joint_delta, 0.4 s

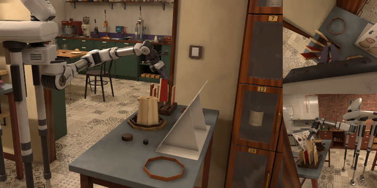R joints -62 101 76 94 106 82 -51, 863 172 235, 54 20 -82, 32 -95 -2, 9. Torso joints 594. Base. Camera 562 -1429 587, 10 96 -27, 100 -9 3

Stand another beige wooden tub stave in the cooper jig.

R485478468490443454696491 B500500500
